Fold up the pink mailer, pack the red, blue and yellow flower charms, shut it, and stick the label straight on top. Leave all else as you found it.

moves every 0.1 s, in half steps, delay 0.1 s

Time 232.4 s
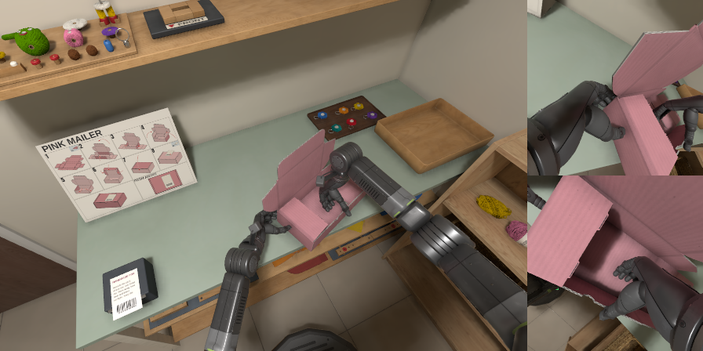C554 R556698351536577447449564557075t515498626i520587626m504588625r487589622l473591608e597648302 L508695340583541537549478415059t510487625i521413626m504412625r488414622l473412609e465679225

Rt501512501i500498500m500499500r500498500 Lt505503500i500502500
Rt501514500i500497500m500498500r500497500l500497501 Lt505499500i500505500m500504500r500504500l500504500
Rt501515500i500497500m500498500r500497500 L503496503493498496500t504499500l500503500
Rt501516500i500496500m500497501r500497500l500497500 L503492503483500489500t504501500i500503500m500502500r499500500l500499500
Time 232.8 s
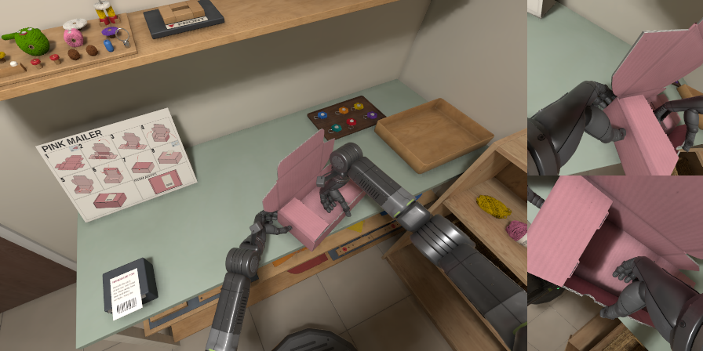C554 R556699351537576446449565557067t515503625i521584626m504585625r487586622l473588609e597648302 L509695340583541537549478416060t511489624i521414625m504413625r488417622l473416609e465679225

Rt501517499i500495499m500497500r500497500l500496500 L502488504474500484500t504504500i500499500m500499500r500496500l500495500
Rt502519499i500493499m500495500r500496500l499496500 L500488506470498482500t504504500i500498500r500495500l500497500
Rt501514500i500497500m500497500 L502488507474492484500t504504500i500498500e501490525
Rt501495500i500512500m500509501r500508500l500509499 L506492505481486488500r500498500l500499500e503496514
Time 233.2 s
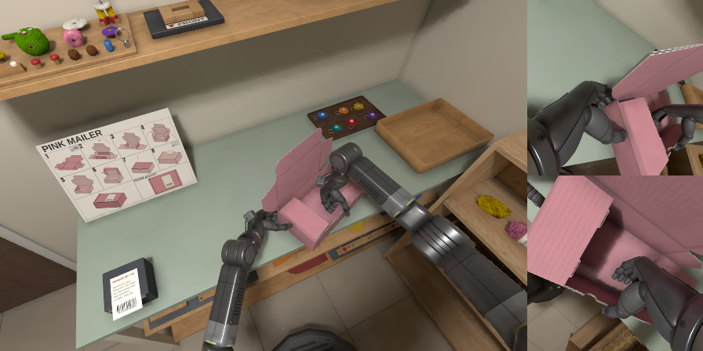C554 R557699351537575446450566556056t514508625i521577625m504581625r487582622l472583610e597648302 L508693341587539531547459421066t513493624i521413625m504411625r487412622l473412609e465678229

Rt501494500 L506496503490486493500l500499500e503500506
Rt502495500m500508500 Lt503500500m500503500l500499500
Ri501507500m500509500r500506500 Lt503499501m500504501r500501499l500499500
Ri501508500m500509500r500506500 Lt503499501
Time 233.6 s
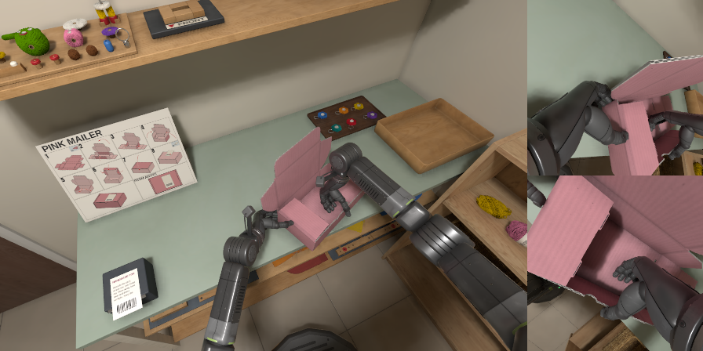C554 R556699351537575446450565557068t515502625i520585626m504584625r487587622l473591609e597648302 L508692342586537535550453427069t515496624i521413625m504410625r487410622l472411609e465677230

R500498500i501509499m500510500r500507499 L500498500m500505500r500502500
Rt500502500i501510499m500511500 Lt503498500
Ri501510499m500510500r500506499 Lm500506499
Rt499503500m500509500r500504500 Lt502497500
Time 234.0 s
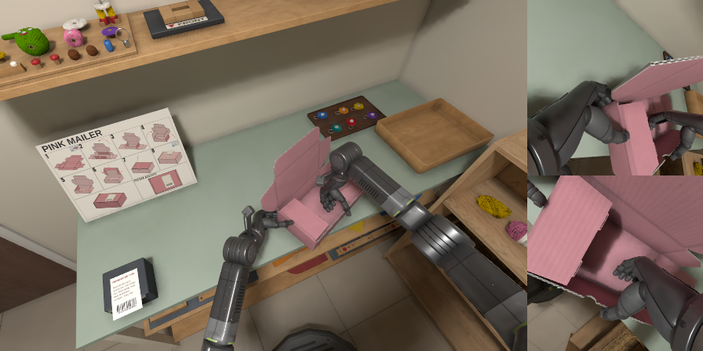C554 R557698351537575446450565557072t515502624i521589625m504589625r487592621l473591609e597648302 L508692342586537535550453428068t516495624i521413625m504411625r487412621l472410609e465677230

Ri501508499 Lt501497500
L503500500m500506499
Rt500502500i501508499 L506500500t500497500
Rm500508501 L507500501m500507500
Rt500502500 Lt500496501
Rr500502500 Lt499496501m501507500
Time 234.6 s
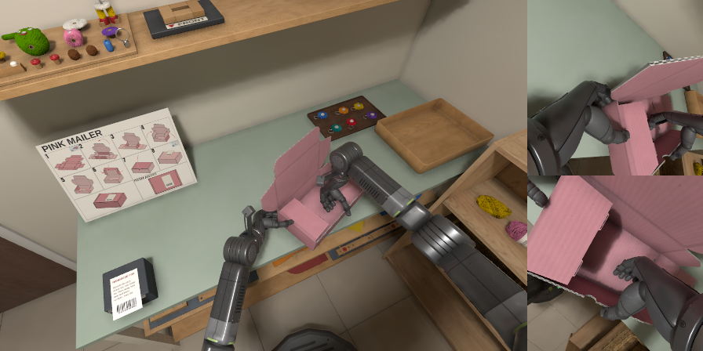C554 R557698351537576446450565557072t515503624i521590625m504590625r487592621l473591609e597648302 L508692342586537535550453428068t516495624i521413625m504411625r487412621l472410609e465677230

hold
Lt499497500i500502500m501503500l500502500
Lt500500499i500501500m500497500r500497500l500503500
Rm500509501r501501501 Lt501500500i500499500m500484500r500489500l500499500
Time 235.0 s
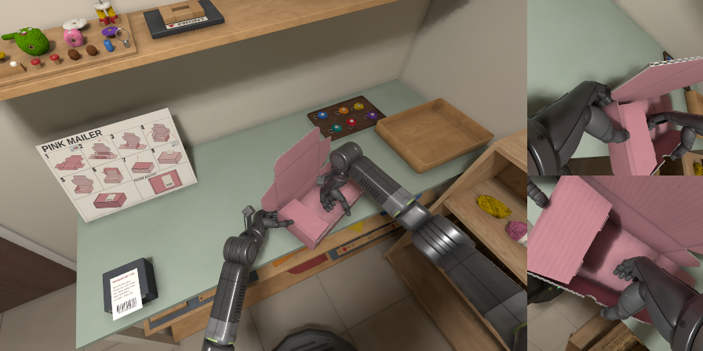C554 R556698351537576446450565557072t515503624i521590625m504590625r487592621l473591609e597648302 L508692342586537535550453428068t516495625i521414625m504411626r487412622l473412609e465677230

Lt500500501i500499500m500482499r500483498
Ri500507500m500509500 Lt500500501m500482498r500484497
Rr500501500 Lm500494499r500491499
Rr500500499 Lm500501501r500497501
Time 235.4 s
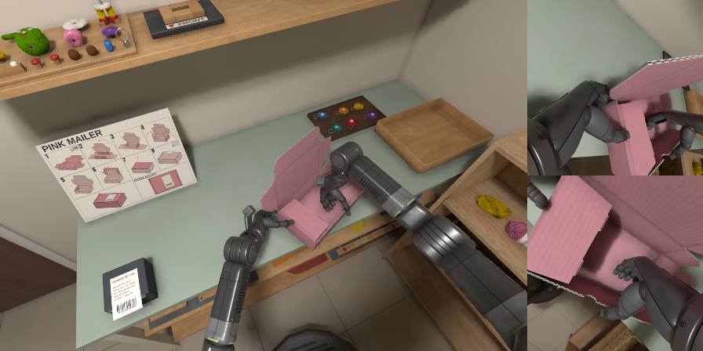C554 R556698351537576446450565557072t515503624i521591625m504590626r488592622l473591609e597648302 L509692342586537535550453427077t516495625i521412625m504393625r487396620l472410609e465677230

Rt500502500 Lm500504501r500499501
R501508499i500507499r500499500 Lm500503501r500499501
hold
Ri500507498
hold
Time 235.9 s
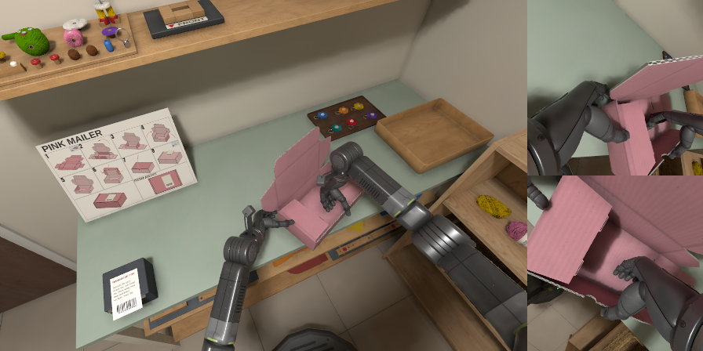C554 R556698351537576447449565557072t515503624i521590626m504591626r488591622l473591608e597648302 L509692342586537535550452427077t516495625i521412625m504394626r487391621l473411609e465677230

Rm500508499
Ri500506499
Rm500508500
hold
L506502497
Ri500505500 L507502496
L507502496
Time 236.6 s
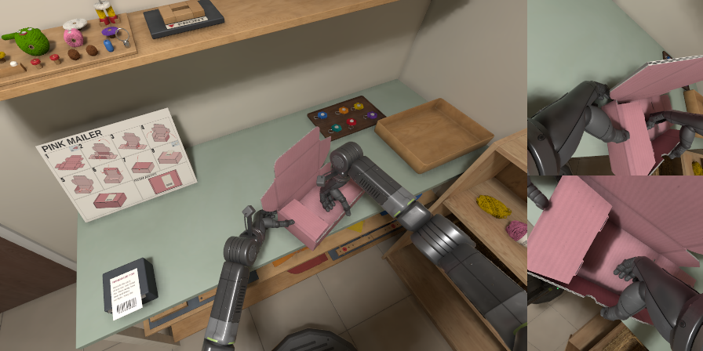C554 R556698351537576447449565557073t515503624i521591625m504591625r488591622l473591608e597648302 L509692342586537535550453427076t516495625i521412625m504394626r487391621l473411609e465677230

Rt500503500
Rm500507501 Li500502500
hold
Rt500502501m500508501
R505490494499500499500t500501500i500507499m500509500r499501500l499503499
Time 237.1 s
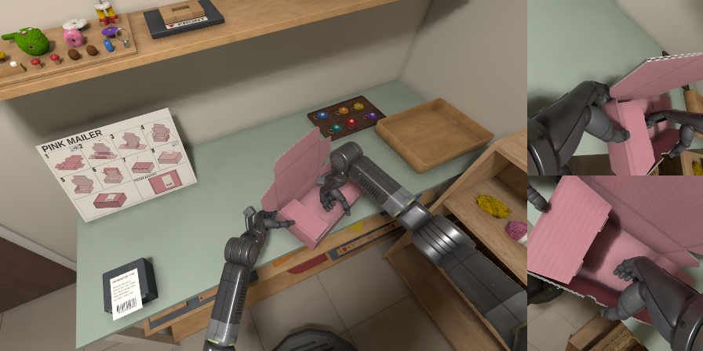C554 R556698351537576447449565557072t515503624i521591625m504591625r488591622l473591608e597648302 L509692341586537535550453428077t516495625i522411625m504394626r487391621l473411609e466678230

R508468491500502500500t500501500
R508454491507506510500
R504450493518510519500t500499501i500497501m500497500
R503456489522512526500t500498500i500495501m500494500
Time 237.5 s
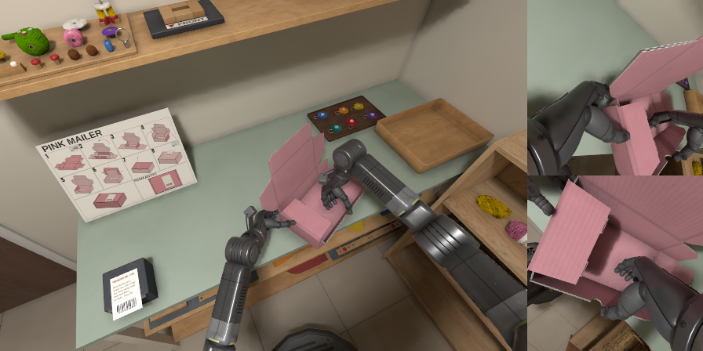C554 R557693350534578448449562559079t515504624i521597624m504599625r487592622l472594608e601648301 L510693342586537535550452428078t516496625i522412625m504394626r487391621l473411609e466678230

R497460489523512528500m500494500 L500498497
R495468487523514528500
R493472487525514529500i500499500m500498500
R494478486525514529500
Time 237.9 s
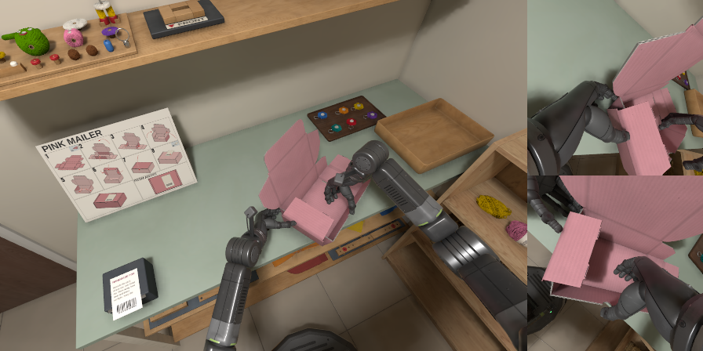C554 R556686349515590460444541572076t515502624i521592625m504593625r487592622l472594607e612654296 L510693341586537535550452428078t516496625i522412625m504394626r487391621l473411609e466678230

R494484483525512526500
R491488478525512526500
R488492472523514528500
R485494466525514529500
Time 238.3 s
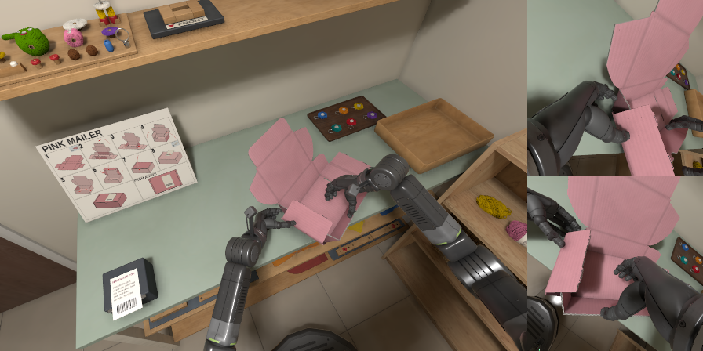C554 R553683346493597477446516582075t515502624i521592625m504592625r487592622l472594607e621662286 L510693341586537535550452428077t516496625i521413625m504394626r487391621l473411609e466678230

R483494462525512529500
R479494458525512529500
R478496457523514528500
R473498455525514526500
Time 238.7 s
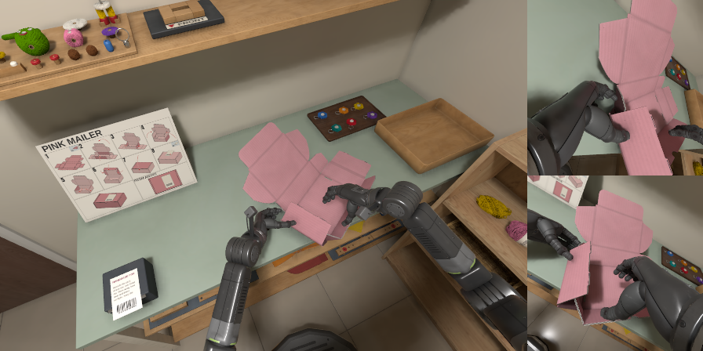C554 R549682340472596496453490588075t515502624i521592625m504592625r487592622l472594607e627670272 L510693341586537535550452428077t516496625i521413625m504394626r487391621l473411609e466678230

R472500457525512526500
R468510461519510521500
R465524467510506512500
R467532480502504504500
